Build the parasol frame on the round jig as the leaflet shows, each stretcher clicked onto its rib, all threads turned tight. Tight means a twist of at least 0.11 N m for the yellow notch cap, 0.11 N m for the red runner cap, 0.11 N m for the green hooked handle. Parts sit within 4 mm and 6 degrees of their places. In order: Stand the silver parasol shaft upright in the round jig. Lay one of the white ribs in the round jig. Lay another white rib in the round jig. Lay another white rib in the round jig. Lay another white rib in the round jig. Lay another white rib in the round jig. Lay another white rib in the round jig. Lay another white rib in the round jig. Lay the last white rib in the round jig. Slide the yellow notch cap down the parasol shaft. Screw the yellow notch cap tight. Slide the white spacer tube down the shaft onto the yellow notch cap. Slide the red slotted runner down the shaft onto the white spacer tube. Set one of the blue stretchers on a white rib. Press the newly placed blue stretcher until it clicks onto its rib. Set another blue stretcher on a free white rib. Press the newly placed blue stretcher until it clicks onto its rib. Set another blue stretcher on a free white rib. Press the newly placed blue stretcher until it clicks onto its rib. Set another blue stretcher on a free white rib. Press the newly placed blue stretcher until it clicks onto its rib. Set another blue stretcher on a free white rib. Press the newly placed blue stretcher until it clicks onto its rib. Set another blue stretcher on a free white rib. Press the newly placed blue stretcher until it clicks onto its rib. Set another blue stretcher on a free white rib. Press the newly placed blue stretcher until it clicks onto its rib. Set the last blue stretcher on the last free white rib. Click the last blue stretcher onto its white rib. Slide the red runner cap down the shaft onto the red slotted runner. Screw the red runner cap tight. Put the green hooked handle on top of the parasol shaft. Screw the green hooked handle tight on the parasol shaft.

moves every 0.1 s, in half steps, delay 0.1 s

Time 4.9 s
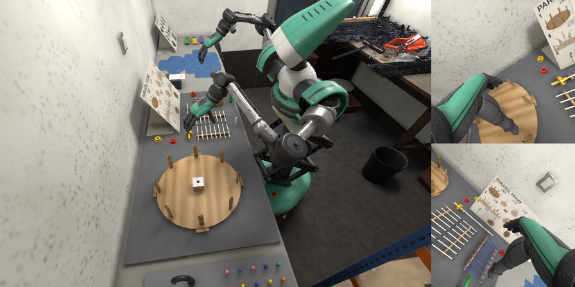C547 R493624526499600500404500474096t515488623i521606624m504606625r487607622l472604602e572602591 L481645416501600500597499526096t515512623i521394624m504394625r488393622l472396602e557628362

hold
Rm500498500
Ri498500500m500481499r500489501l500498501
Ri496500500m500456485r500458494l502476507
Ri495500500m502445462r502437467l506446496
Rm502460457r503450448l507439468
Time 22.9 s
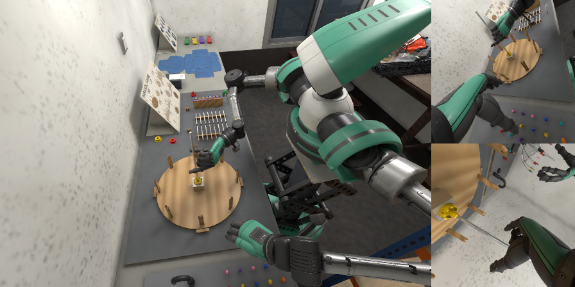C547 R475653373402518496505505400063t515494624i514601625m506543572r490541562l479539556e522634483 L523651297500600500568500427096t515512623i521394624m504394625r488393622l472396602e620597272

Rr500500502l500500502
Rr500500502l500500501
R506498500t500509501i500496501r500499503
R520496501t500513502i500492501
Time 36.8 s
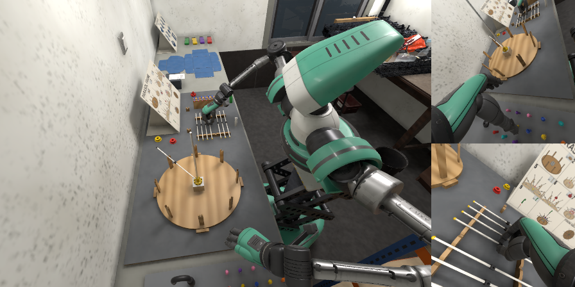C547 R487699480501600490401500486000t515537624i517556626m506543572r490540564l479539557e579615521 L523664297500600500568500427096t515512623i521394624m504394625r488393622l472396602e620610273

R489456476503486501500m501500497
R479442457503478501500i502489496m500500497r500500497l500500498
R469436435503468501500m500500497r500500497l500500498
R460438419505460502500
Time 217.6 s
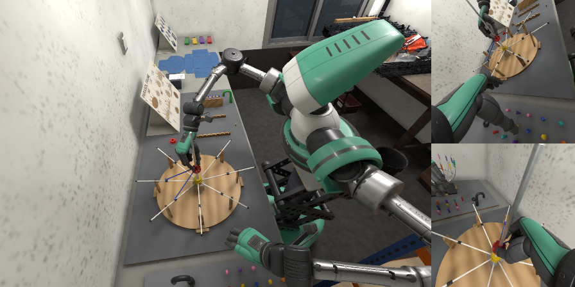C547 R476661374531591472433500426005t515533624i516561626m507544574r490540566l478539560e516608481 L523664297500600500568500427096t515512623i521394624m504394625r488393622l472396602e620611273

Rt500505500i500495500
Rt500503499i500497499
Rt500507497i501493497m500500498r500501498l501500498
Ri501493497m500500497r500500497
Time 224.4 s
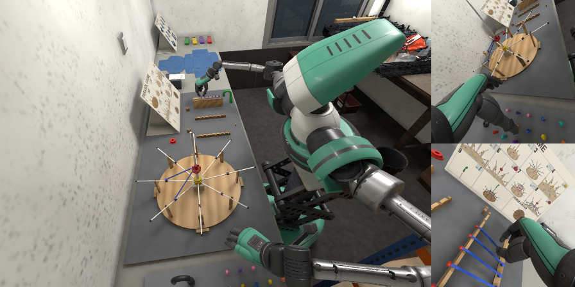C547 R473690541494600500401495486004t515534624i516560625m506544574r490540566l479539560e578640521 L523664297500600500568500427096t515512623i521394624m504394625r488393622l472396602e620610273

R500520500
R500516500
R500512500t500503500i500498500
Rt500506500i500495500
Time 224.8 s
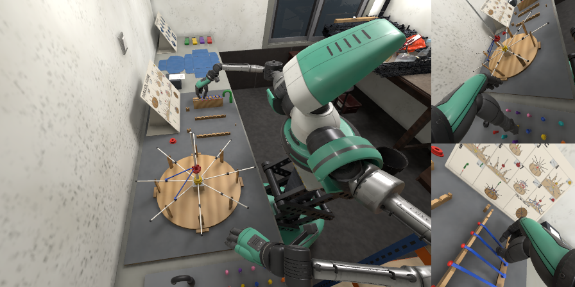C547 R472694541494600499401494487003t515534624i516560625m506544574r490540566l479539560e578640521 L523664297500600500568500427096t515512623i521394624m504394625r488393622l472396602e620610273

hold
Rt500505500i500495500
Rt500505500i501495500
Rt500502500i500497500
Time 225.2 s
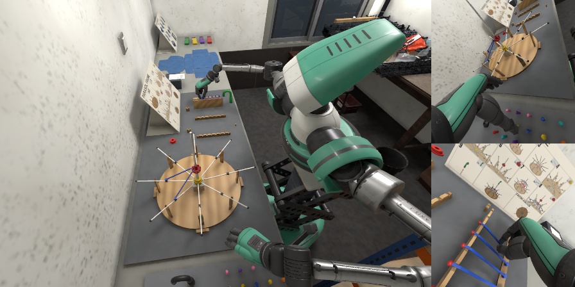C547 R472694541494600499401494487000t515539625i516556626m506544574r490540566l479539560e578640521 L523664297500600500568500427096t515512623i521394624m504394625r488393622l472396602e620610273

Rt500505498i501495498m500500498r500500498l500500499
Rm500500497r500500497l500500497
Rt500508498i501494498m500500497
R499488498m500500497r500500497l501500497
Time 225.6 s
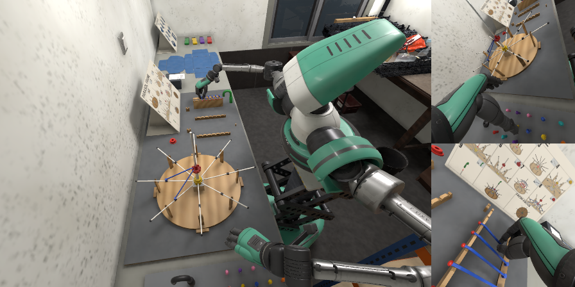C547 R472694541494600499401494487000t515540625i516555626m506544572r490540564l478539558e578640521 L523664297500600500568500427096t515512623i521394624m504394625r488393622l472396602e620610273

R499472492
R498454473500496500500
R497440452500492500500t501506498i501493498m500500498r500501499l500501499
R494434427500488500500
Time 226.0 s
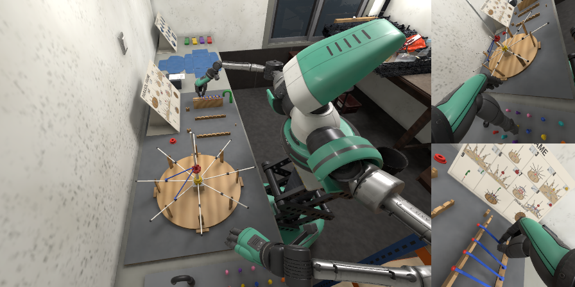C547 R472687538494600499401494485000t514541625i516555626m506544570r490540562l479539556e579640521 L523664297500600500568500427096t515512623i521394624m504394625r488393622l472396602e620610273

R492438407500484500500
R491446392500482500500e494500500
R492454385500482500500
R492460383501482502500
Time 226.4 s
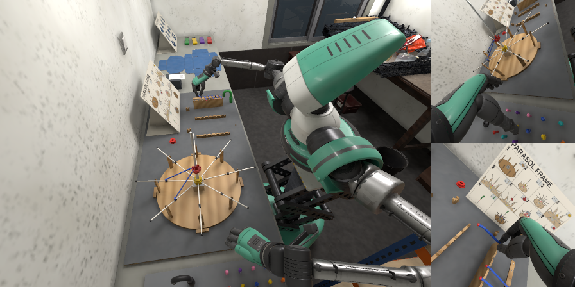C547 R470675517494600499404494473000t515541625i516555626m506544568r490541561l479540555e579639521 L523664297500600500568500427096t515512623i521394624m504394625r488393622l472396602e620610273

R491466381501480502500
R490472380501480502500
R490476380498482501500
R490478380498482501500
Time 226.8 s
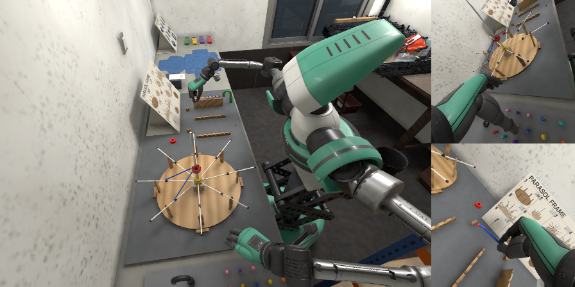C547 R468668492493600500409493460000t515541625i516555626m506544568r490541561l479540555e575635522 L523664297500600500568500427096t515512623i521394624m504394625r488393622l472396602e620611273

R492482379498482501500
R492484379498482501500
R490486380497482499500
R489490378497482497500
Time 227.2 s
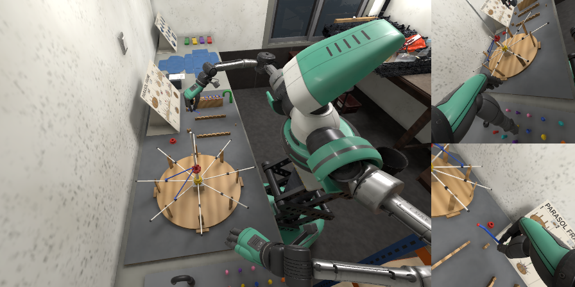C547 R466664466493600498415493448000t515541625i516555626m506544568r490541561l479540555e565629521 L523664297500600500568500427096t515512623i521394624m504394625r488393622l472396602e620611273

R489492378497480497500e427448472 Le500500500
R489494378495480498500
R488492380495482498500t502506498
R490500380496482495500
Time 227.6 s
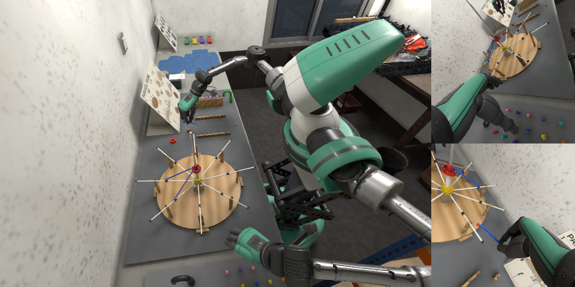C547 R464663439496600495423494437000t515541625i516555626m506544568r490541561l479540555e549618515 L523664297500600500568500427096t515512623i521394624m504394625r488393622l472396602e620611273

R489502378496482495500e423458440
R489504378494482496500e424464431
R488506378494482496500e428472425
R488512380496484495500
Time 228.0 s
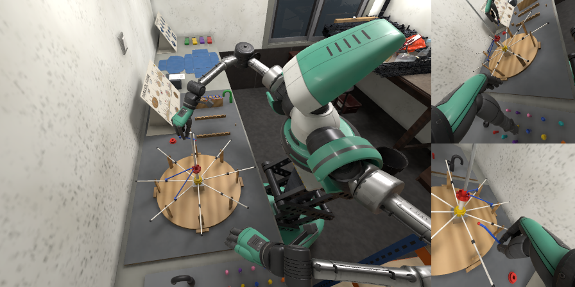C547 R462663413501600492432495427000t515540625i516555626m506544568r490541561l479540555e532609502 L523664297500600500568500427096t515512623i521394624m504394625r488393622l472396602e620610273

R489518387497488497500
R491518403
R492518428498498501500
R494510462
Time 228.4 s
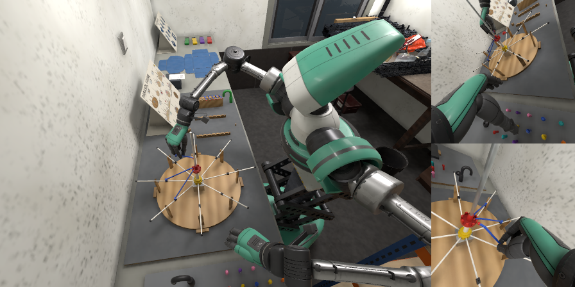C547 R460667390504600491437496422000t515540625i516555626m506544568r490541561l479540555e519608486 L523664297500600500568500427096t515512623i521394624m504394625r488393622l472396602e620611273

R498502488
hold
hold
hold
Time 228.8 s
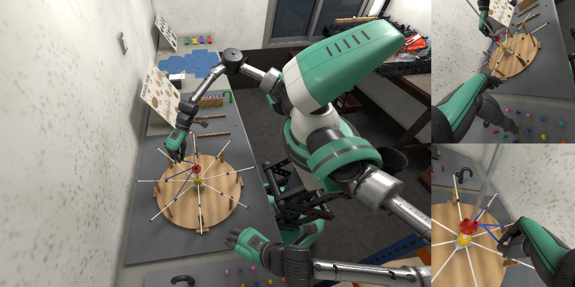C547 R459668387504599491437495422000t515540625i516555626m506544568r490541561l479540555e516608482 L523664297500600500568500427096t515512623i521394624m504394625r488393622l472396602e620611273

hold
R502502499501500502500
R504506500502498506500e499492498
R504508500503498507500e503488497
R504508500503498507500
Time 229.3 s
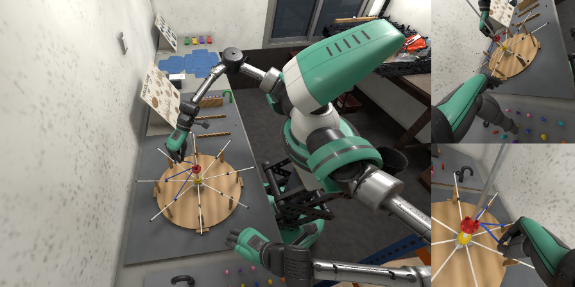C547 R460669387501600492438494422000t515540625i516555626m506544568r490541561l479540555e516607482 L523664297500600500568500427096t515512623i521394624m504394625r488393622l472396602e620611273

R504512500505498507500
R504510499504500505500
R501510497503502503500
R499508498
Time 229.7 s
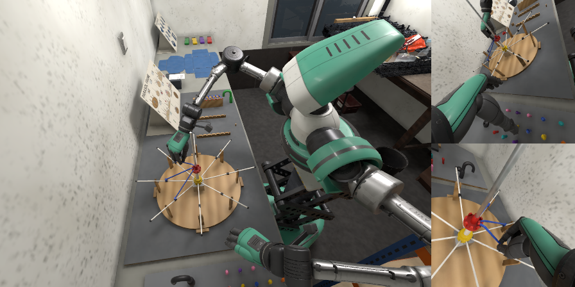C547 R460671387497600495439494421000t515540625i516555626m506544568r490541561l479540555e517606481 L523664297500600500568500427096t515512623i521394624m504394625r488393622l472396602e620611273

R499504498501502502500
Rt501505499i501495499
R500502500500502500500t500502500i500498500
R499502498t500499500i500501500
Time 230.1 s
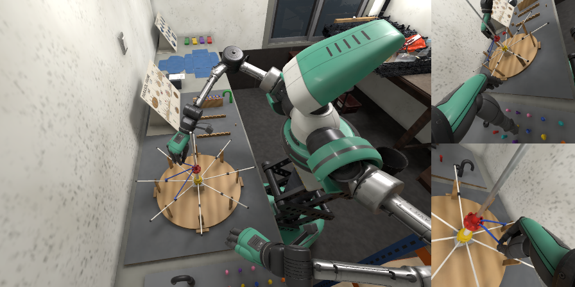C547 R460672387496600495438494422000t515540625i516555626m506544568r490541561l479540555e516605480 L523664297500600500568500427096t515512623i521394624m504394625r488393622l472396602e620611273

Ri500501500
Rt500498500i499503500
Rt500498499i499505500
Rt500495499i499509499m500500501r500500501l500500501
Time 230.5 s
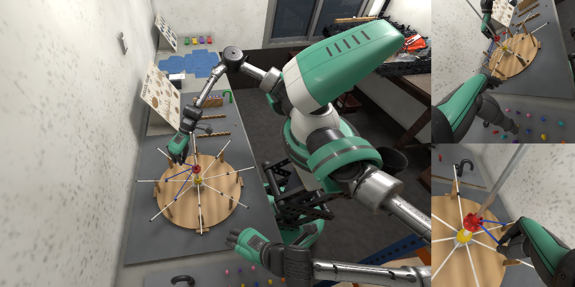C547 R460672386496600495437494422000t515537625i516554626m506544568r490541561l479540555e516605480 L523664297500600500568500427096t515512623i521394624m504394625r488393622l472396602e620611273

Rt500494499i498514500m500500503r500500502l500500502
Rt500496500i499507499m500500504r500499503l500499503
Rt500499500i500501499m500500502r500500502
Rm500500502r500500502l500499502
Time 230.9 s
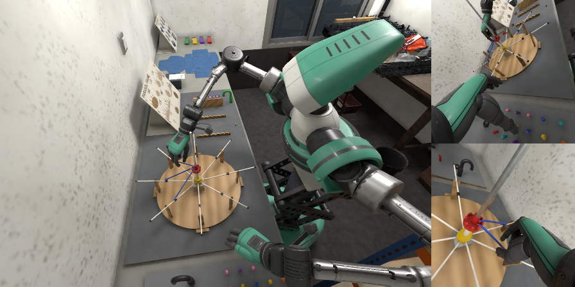C547 R460672387496600495437494422007t515532624i515564626m506544572r491540564l479540557e516605480 L523664297500600500568500427096t515512623i521394624m504394625r488393622l472396602e620611273

Ri500497500m500500502r500500502
R500498500
R501492502i500499500
R499484503500496500500m500500501l501500501
R495478504500486500500
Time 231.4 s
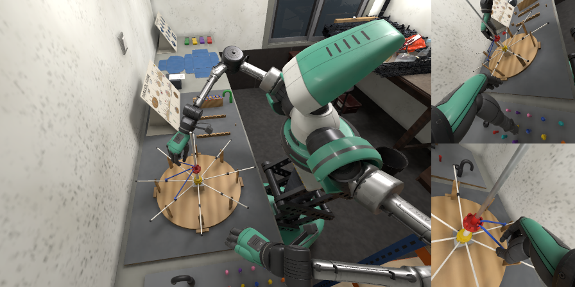C547 R460671387496600495438494422005t515532624i515561626m506544574r491540566l478539559e516605480 L523664297500600500568500427096t515512623i521394624m504394625r488393622l472396602e620611273

R492474507500474500500i500501500
R483478513499458498500
R477484518499448498500
R473496519501442497500
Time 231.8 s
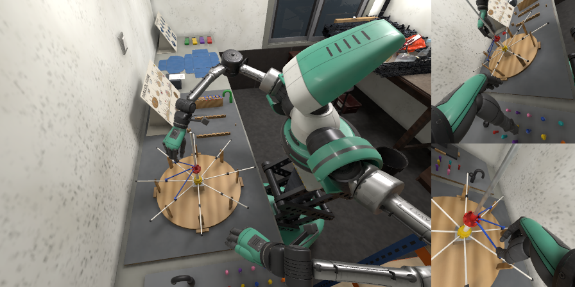C547 R458667389498600494457494410005t515532624i516561625m506544574r491540566l479539560e516610482 L523664297500600500568500427096t515512623i521394624m504394625r488393622l472396602e620611273

R474504521501438497500e476544466
R476510520499438496500e476538454
R476514520496440495500e472536438
R476520520498440494500e474532422
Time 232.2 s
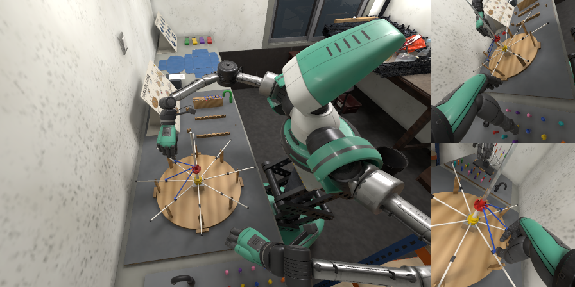C547 R452667393503600494500494400005t515532624i516561625m506544574r491540566l479539560e511620476 L523664297500600500568500427096t515512623i521394624m504394625r488393622l472396602e620611273

R479524519498444494500
R486522514498456494500
R494520511499470496500
R499512509
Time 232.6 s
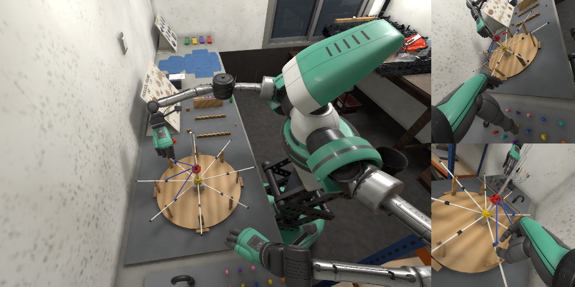C547 R449672396510599494535491407005t515532624i516561625m506544574r491540566l479539560e506626459 L523664297500600500568500427096t515512623i521394624m504394625r488393622l472396602e620611273

R500504504503496501500
hold
hold
R500504500
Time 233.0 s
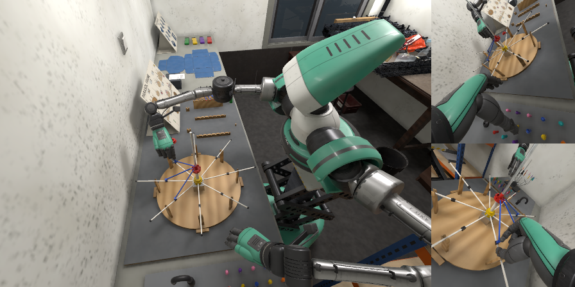C547 R449673397510599495539491408005t515532624i516561625m506544574r491540566l479539560e506627454 L523664297500600500568500427096t515512623i521394624m504394625r488393622l472396602e620611273

R500508500
R499512503499500498500
R499516503
R500518500
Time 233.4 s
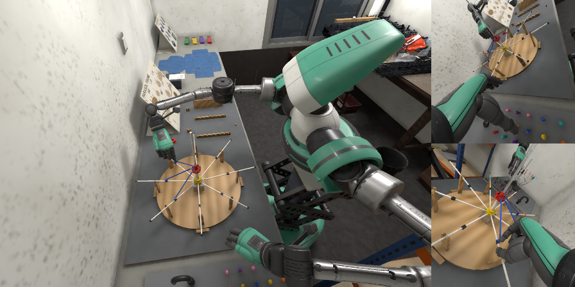C547 R449675397511599495539491408005t515532624i516561625m506544574r491540566l479539560e506628454 L523664297500600500568500427096t515512623i521394624m504394625r488393622l472396602e620611273

R501522502
R499524503
R499526503i499503501
R497522503
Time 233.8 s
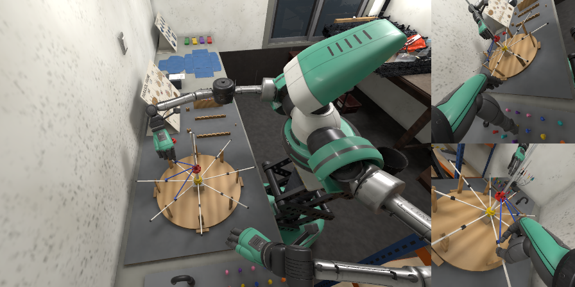C547 R449676397511599493539490409004t515532624i516559624m506544574r491540566l479539560e506629453 L524664297500600500568500427096t515512623i521394624m504394625r488393622l472396602e620611273

R498516505i499505502
R498504505
R497494503i499505502
R498486501
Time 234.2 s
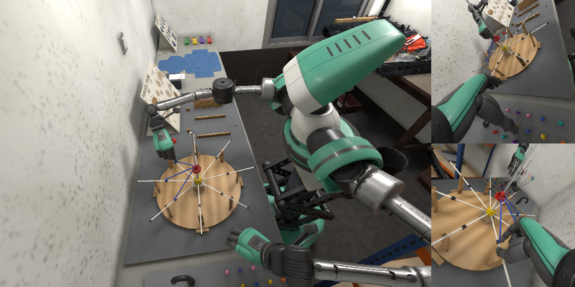C547 R449676397511599494539490408005t515532624i515561625m506544574r491540566l479539560e506629454 L523664297500600500568500427096t515512623i521394624m504394625r488393622l472396602e620611273

R500482500i499503501
R502486499i500499500
Ri500498499
hold
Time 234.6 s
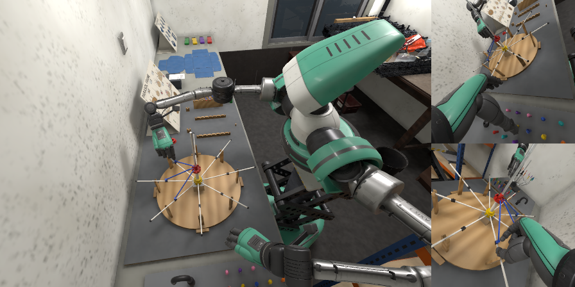C547 R449673397511599495539491408006t515532624i515563626m506544574r491540566l479539560e506628454 L523664297500600500568500427096t515512623i521394624m504394625r488393622l472396602e620611273

Ri500499499
R501498502500502500500t500501500i500498500
R503490514500506500500i500499500
R504482533500510500500e507484551
R508480565501520502500e514480593
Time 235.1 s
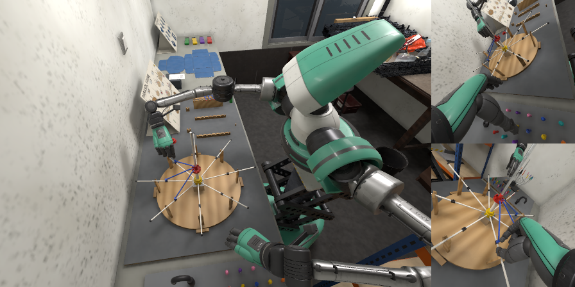C547 R449672399511599495537491407004t515533624i515560626m506544574r491540566l479539560e506627456 L523664297500600500568500427096t515512623i521394624m504394625r488393622l472396602e620611273

R512480594501530502500e531484625
R520484612498536501500e546492637
R522488620497538499500e563496630
R528492622499538498500e570498616
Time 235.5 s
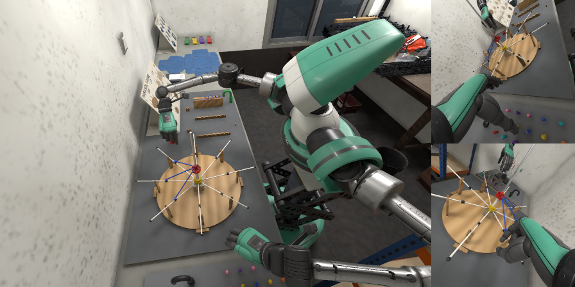C547 R452668419508599492515491402004t515533624i515560625m506544574r491540566l479539560e513624480 L523664297500600500568500427096t515512623i521394624m504394625r488393622l472396602e620611273

R530494621499538498500e579500605
R531496621497538499500e585504594
R531498621497538499500e587508580
R531498621499538498500e590506568
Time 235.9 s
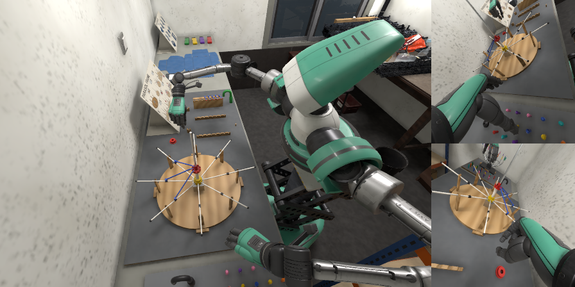C547 R458667445506599489487490401004t515533624i515560625m506544574r491540566l479539560e530624503 L523664297500600500568500427096t515512623i521394624m504394625r488393622l472396602e620611273

R533500620499538498500e593506558
R537502619500538500500
R539504618500538500500
R539506618500538500500
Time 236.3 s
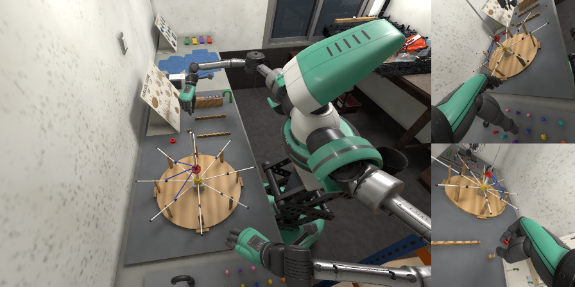C547 R466667470503599487459489409004t515533624i515560625m506544574r491540566l479539560e550626516 L523664297500600500568500427096t515512623i521394624m504394625r488393622l472396602e620611273

R539508618502538499500
R541508617504538500500
R542510615504538500500
R544512614504538500500e576512507
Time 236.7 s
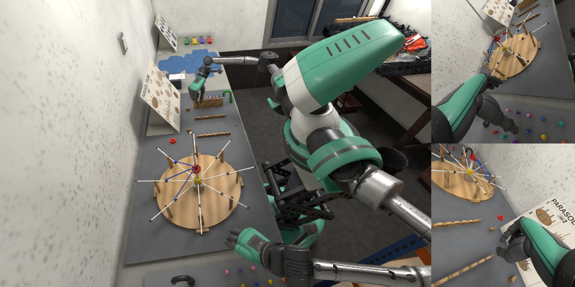C547 R474669495498599488435490425004t515533624i515560625m506544574r491540566l479539560e569628522 L523664297500600500568500427096t515512623i521394624m504394625r488393622l472396602e620611273

R543514612507538502500e569512501
R545516611507540502500e566512498
R549520610506540500500
R552526607506538500500
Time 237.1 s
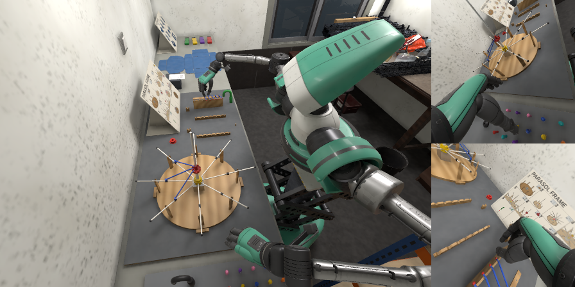C547 R484673520495600492416491446004t515533624i515560625m506544574r491540566l479539560e584630522 L523664297500600500568500427096t515512623i521394624m504394625r488393622l472396602e620611273

R557534603506538498500
R560544590506538498500
R561552575506538500500
R555552548504532500500e552510484
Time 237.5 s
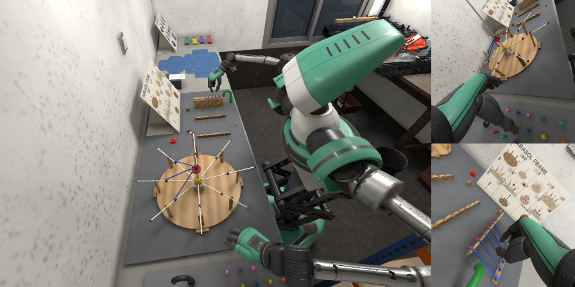C547 R496681540494600498404494472004t515533624i515560625m506544574r491540566l479539560e596631520 L523664297500600500568500427096t515512623i521394624m504394625r488393622l472396602e620611273

R544546526502524499500e540508487
R523528510
R508508503502504499500
hold
